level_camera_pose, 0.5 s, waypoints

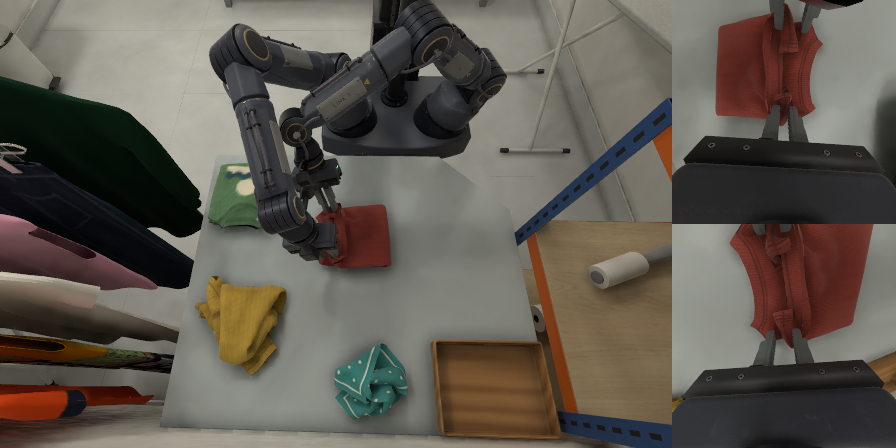R -33 772 285, 34 94 -1, 94 -35 -3, 24. L -29 772 411, 31 86 -41, -94 35 2, 12. Base. Camera 817, -2 91 42, 100 2 0
R492693321534594499594465497024 L493693353531586459406535502012 B500500500

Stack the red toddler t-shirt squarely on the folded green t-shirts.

R492692321534594499594466492054 L493693353530586459406534502054
